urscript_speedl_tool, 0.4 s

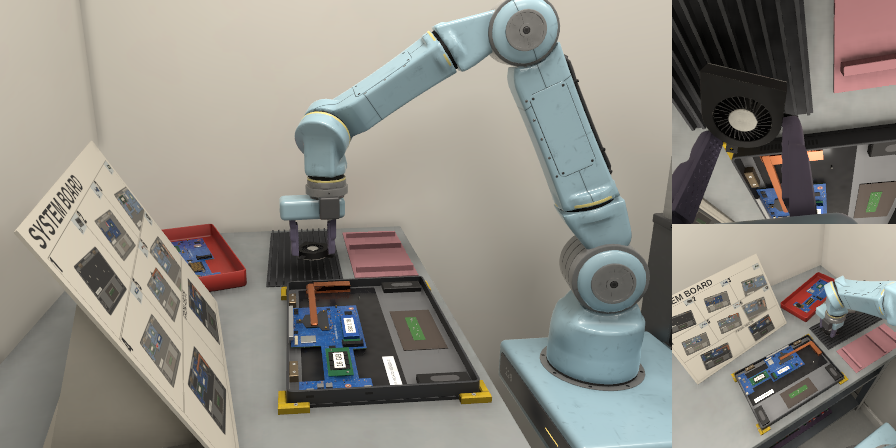R -19 338 970, 0 100 0, 99 0 12, 49. Camera 1257, 0 29 96, 100 2 0

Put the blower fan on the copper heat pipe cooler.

speedl(in_tool([-0.150, 0.039, -0.001, -0.01, -0.01, -0.57]), a=5)
rq_move(117)
